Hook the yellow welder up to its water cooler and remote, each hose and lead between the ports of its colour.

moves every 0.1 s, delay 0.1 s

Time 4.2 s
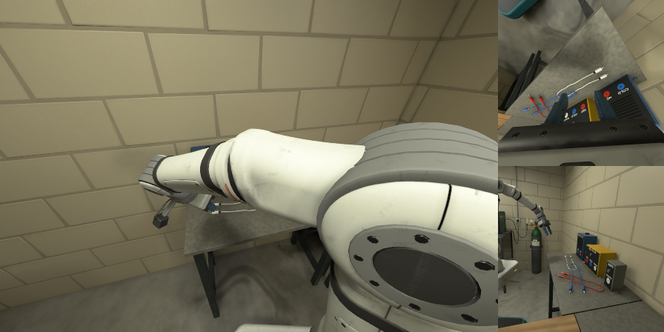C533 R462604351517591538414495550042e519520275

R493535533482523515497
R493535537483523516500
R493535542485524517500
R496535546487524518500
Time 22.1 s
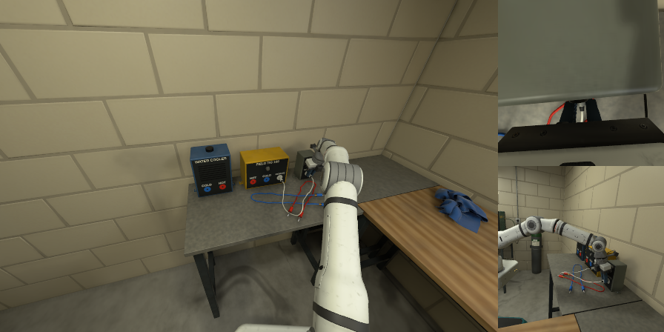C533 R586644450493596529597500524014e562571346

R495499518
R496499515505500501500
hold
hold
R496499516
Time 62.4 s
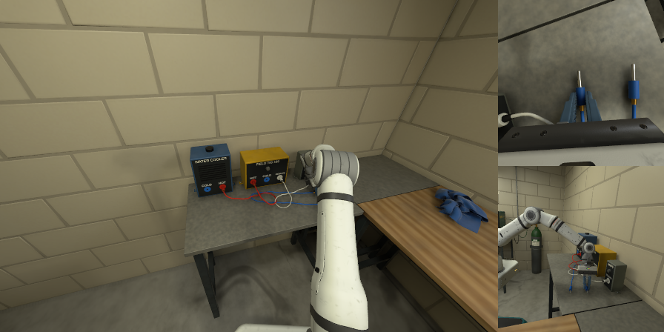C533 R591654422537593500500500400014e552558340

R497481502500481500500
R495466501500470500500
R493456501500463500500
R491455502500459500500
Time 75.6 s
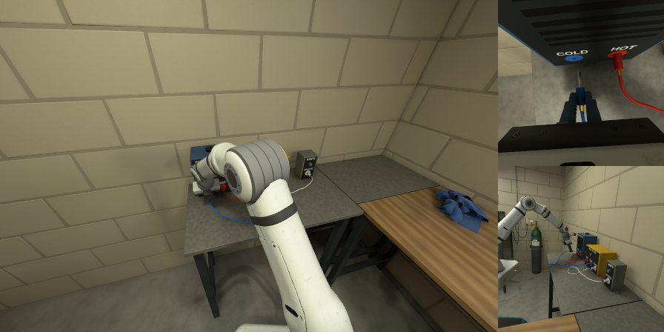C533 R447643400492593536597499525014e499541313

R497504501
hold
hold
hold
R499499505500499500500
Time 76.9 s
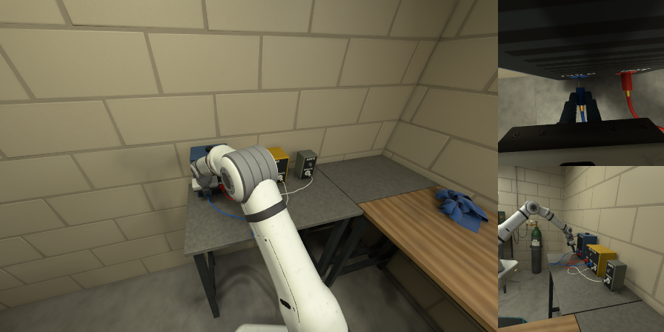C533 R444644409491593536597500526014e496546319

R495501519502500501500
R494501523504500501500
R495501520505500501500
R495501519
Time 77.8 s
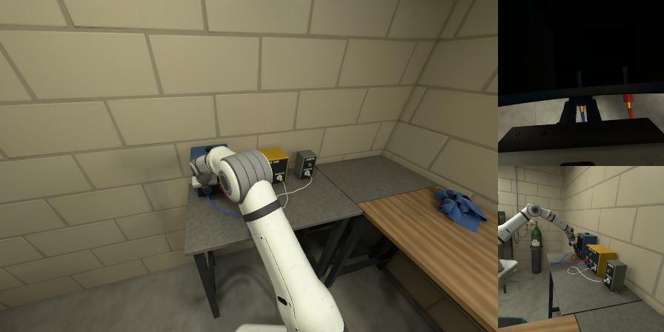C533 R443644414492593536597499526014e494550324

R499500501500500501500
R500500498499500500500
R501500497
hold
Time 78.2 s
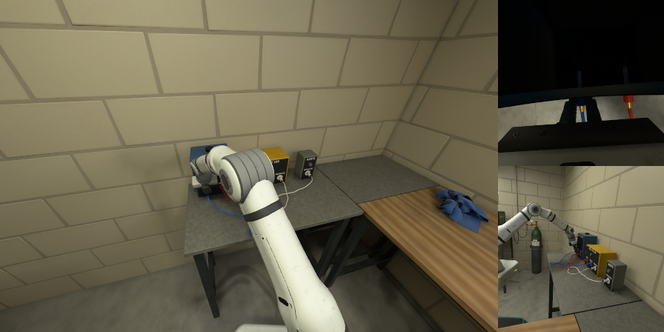C533 R443644412491593535597500526014e496549321

hold
R501500497499500500520
hold
hold
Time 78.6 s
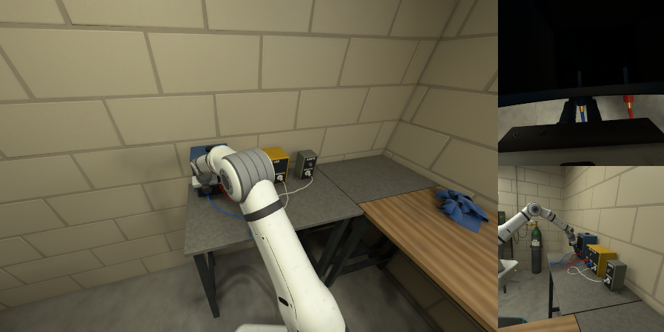C533 R444644412491593535597500526024e496549321

hold
hold
hold
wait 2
R500490498
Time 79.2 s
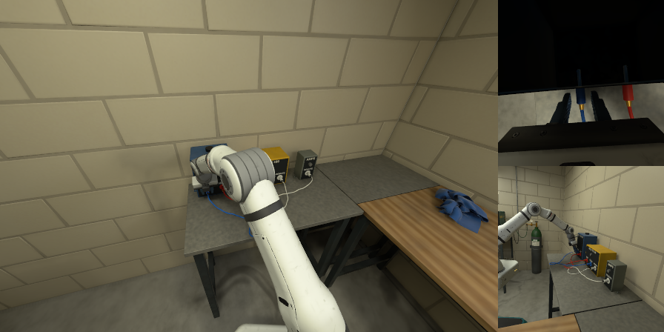C533 R444644412491593535597500526034e496549321

R501479494500500500503
R503466487
R505460481500500500509
R507459474
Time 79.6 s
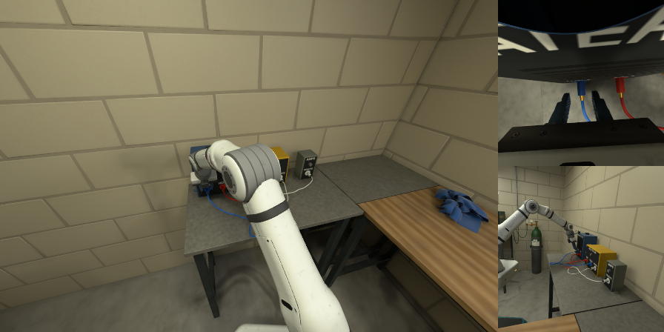C533 R444633408491593535597500526042e498544317

R509463469500500499510
R509466466
R509468466499500500505
R507474471
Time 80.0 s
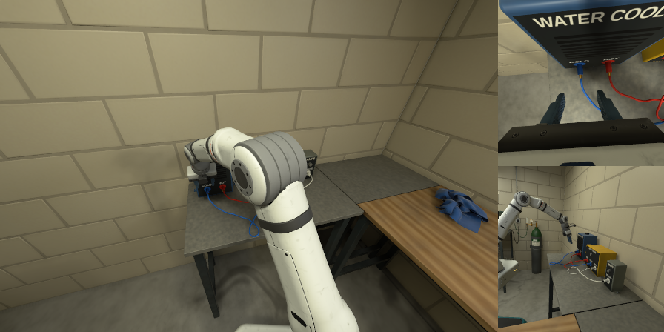C533 R448618395491593535597499526059e504533305

R506482479500500500500
R503491490
R501497497
hold
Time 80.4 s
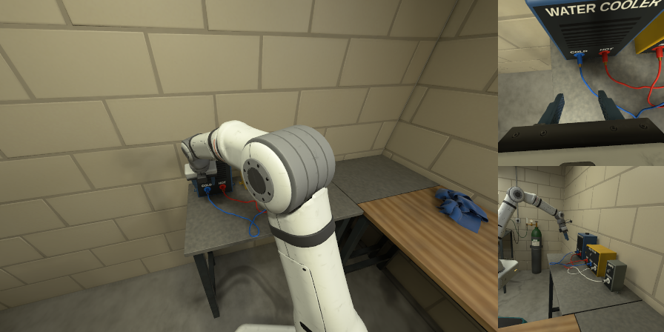C533 R450611388491593535597500526060e509528296

hold
hold
hold
hold
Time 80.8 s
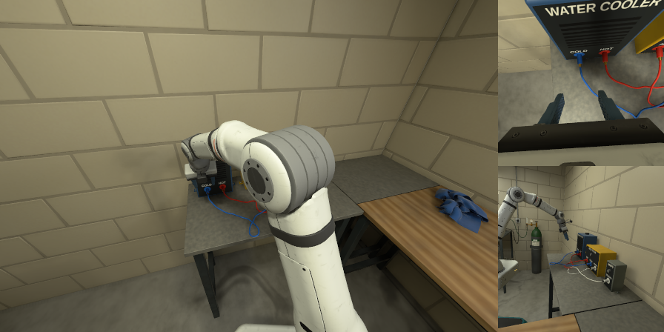C533 R450611388491593535597500526060e509528296

hold
hold
hold
hold
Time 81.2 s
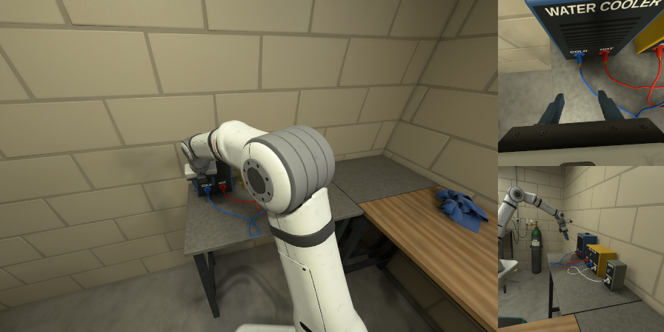C533 R450611388491593535597500526060e509528296

done
